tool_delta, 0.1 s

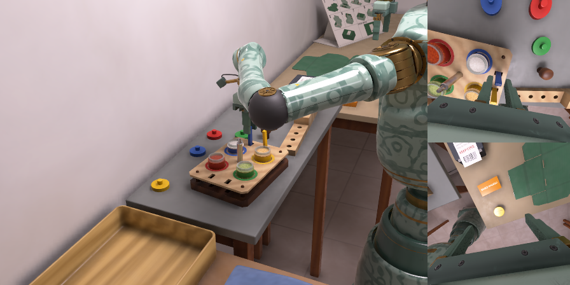R 601 481 1704, 0 100 0, 57 -1 82, 110. L 75 601 1203, 0 100 0, 57 0 82, 26. Base. Camera 705, -3 47 88, 100 5 0

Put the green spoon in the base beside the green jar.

R500500500 L499513466500500499500 B500500500
